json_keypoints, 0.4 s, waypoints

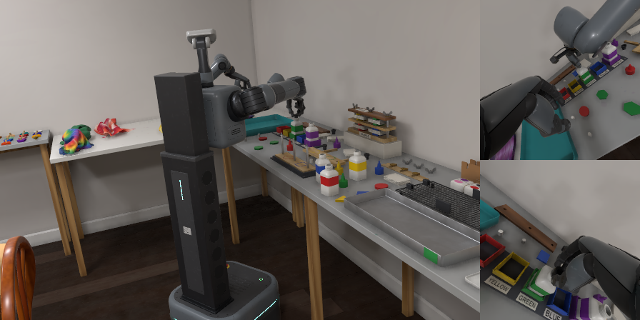R 709 2 143, 0 0 -100, 86 -50 1, 16, tips 17 31 124, 25 63 125, 6 65 125, -14 43 56. L 558 232 268, 0 0 -100, -86 51 1, 31, tips 17 -23 124, 26 -71 125, 6 -70 124, -13 -40 67. Base. Camera -1349 -1394 669, 71 64 -29, 64 -76 -10
{"right": {"points": [708.7, 2.2, 263.4, 693.5, 10.9, 143.3, 725.0, -7.5, 143.5], "thumb": [16.8, 31.1, 123.7], "index": [25.0, 63.4, 124.5], "middle": [5.6, 64.7, 124.8], "ring": [-13.6, 43.2, 56.4]}, "left": {"points": [559.1, 231.7, 388.2, 536.5, 245.0, 268.4, 580.5, 218.9, 268.1], "thumb": [16.8, -23.0, 123.7], "index": [25.7, -70.7, 124.9], "middle": [5.6, -70.5, 124.2], "ring": [-13.1, -40.2, 67.2]}, "base": [0.0, 0.0, 0.000]}

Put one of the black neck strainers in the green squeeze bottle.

{"right": {"points": [708.7, 2.2, 254.6, 699.9, 7.3, 134.6, 718.8, -3.6, 134.7], "thumb": [17.8, 42.0, 120.7], "index": [25.1, 60.4, 123.8], "middle": [5.6, 58.0, 122.1], "ring": [-13.4, 42.4, 56.2]}, "left": {"points": [559.1, 231.8, 388.2, 536.6, 245.0, 268.4, 580.4, 219.1, 268.1], "thumb": [16.8, -23.2, 123.7], "index": [25.8, -70.7, 124.9], "middle": [5.6, -70.6, 124.0], "ring": [-13.1, -40.2, 67.3]}}
